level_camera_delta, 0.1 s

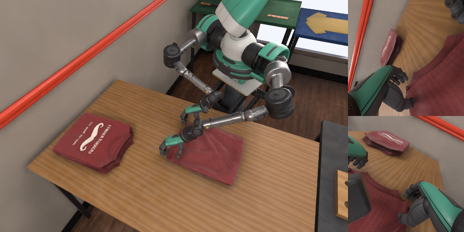R 60 913 765, -10 97 -23, -92 0 39, 44, tips 15 17 124, 21 76 126, 4 77 125, -12 77 122, -27 79 109. L -36 916 581, -14 93 -33, 92 0 -39, 49, tips 15 -15 124, 21 -79 125, 4 -79 125, -12 -80 121, -28 -82 110. Base. Camera 1746, -2 74 67, 100 3 0

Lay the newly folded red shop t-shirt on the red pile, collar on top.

R500503500500500500501t500500500i500499500m500501500r500500500l500500500 L500502501500500500499t500500500i500500500m500500500r500500500 B500500500
